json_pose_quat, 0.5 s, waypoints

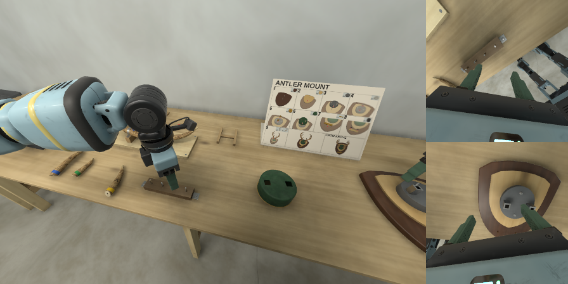R 441 -621 995, 0 -1 -100, 13 -99 1, 100. L 428 118 1014, 1 -2 -100, -90 -44 0, 64. Base. Head 0 42. Camera 174 0 1366, 74 0 -67, 0 -100 0
{"right": {"position": [0.441, -0.621, 0.995], "rotation": [0.004, 0.998, 0.065, -0.001], "gripper": 0.100}, "left": {"position": [0.428, 0.118, 1.014], "rotation": [0.005, 0.850, -0.527, 0.007], "gripper": 0.064}, "base": [0.000, 0.000, 0.000], "head": [-0.001, 0.733]}

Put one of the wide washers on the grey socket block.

{"right": {"position": [0.481, -0.513, 1.008], "rotation": [0.002, 0.899, 0.438, -0.002]}}
